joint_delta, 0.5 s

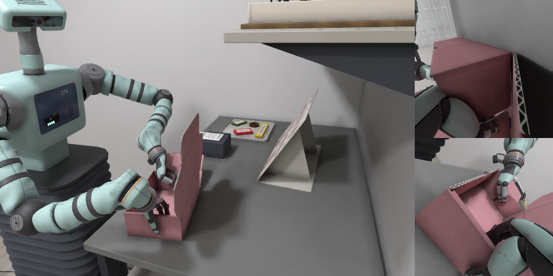R joints 37 20 -2 85 99 -120 -35, 517 -180 40, 18 1 -98, -6 100 0, 39, tips 13 15 104, 18 66 105, 4 67 105. L joints 61 44 -81 113 18 -56 22, 492 37 37, 80 12 -59, -8 99 9, 0, tips 13 -26 103, 17 -36 103, 4 -35 104. Torso joints 277. Base. Camera 842 -782 578, -26 88 -39, 96 27 -3

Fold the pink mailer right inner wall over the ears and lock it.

R420442560587361616298486t500508499i500492499m500493499 L499501500500494502500500t502468484i498518489m502514489 T499 B500500500
